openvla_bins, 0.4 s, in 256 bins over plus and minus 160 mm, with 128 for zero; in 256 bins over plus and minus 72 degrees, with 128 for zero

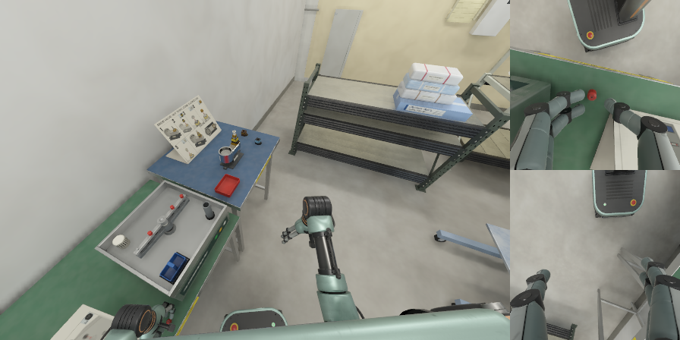R 190 274 709, 0 68 73, -100 5 -5, 126, tips 0 -75 146, 12 74 147, -12 74 147. L -335 567 644, -1 68 73, -25 71 -66, 27, tips 0 22 144, 12 -23 146, -12 -22 146. Base. Camera 1661, 0 -68 -74

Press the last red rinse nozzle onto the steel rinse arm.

128 128 128 128 128 128 255 128 128 128 128 128 128 128 128 128 127 139 141 128 128 128 40 128 127 129 128 129 128 128 129 128 128 128 128
